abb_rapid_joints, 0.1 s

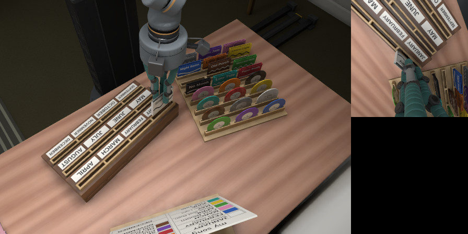R joints -8 35 42 114 -16 26 55, 528 -154 134, 1 -7 -100, -98 -19 1, 14. Torso joints 859. Base. Camera 922 -416 764, -43 33 -84, 61 79 0
MoveAbsJ [-8.1,34.5,42.0,113.5,-16.1,26.0,54.9], vmax, fine, tool0;
g_MoveTo 13.6;
Set_torso [858.6];
Set_base [0.0,0.0,0.0];

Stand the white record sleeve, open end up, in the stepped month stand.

MoveAbsJ [-8.2,34.9,43.2,113.6,-16.2,24.6,55.6], vmax, fine, tool0;
g_MoveTo 10.5;
